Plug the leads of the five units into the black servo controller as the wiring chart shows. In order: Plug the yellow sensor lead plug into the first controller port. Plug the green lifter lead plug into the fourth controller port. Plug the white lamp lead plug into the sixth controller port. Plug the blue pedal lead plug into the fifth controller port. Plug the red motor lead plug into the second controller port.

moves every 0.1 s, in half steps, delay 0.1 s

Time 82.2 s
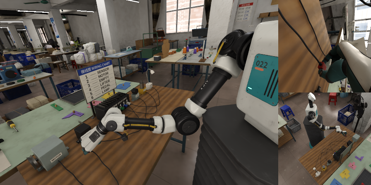C526 R427625361447578532448500415006t515531624i516560625m507544563r490541556l478542551e541591359

R553494605
R553496605
R552496602
R552496602
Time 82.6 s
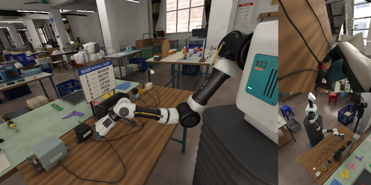C526 R437624381447578532447499415007t516530624i516560625m507545563r490543556l478542551e551596376

R553496605500502500500
R553496605
R553496605498502499500
R553494605
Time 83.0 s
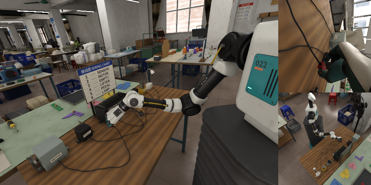C526 R447624402447578533446499416007t516530624i516560625m507545563r490543556l478542551e561595397

R548496603
R541502598
R519514584
R491526561
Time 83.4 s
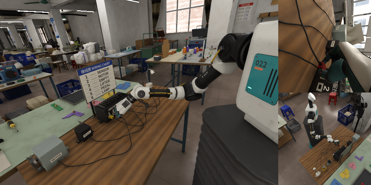C526 R456624422447579532446498416007t516530624i516560625m507545563r490543556l478542551e571585418

R470526540
R466518525
R474506515
hold
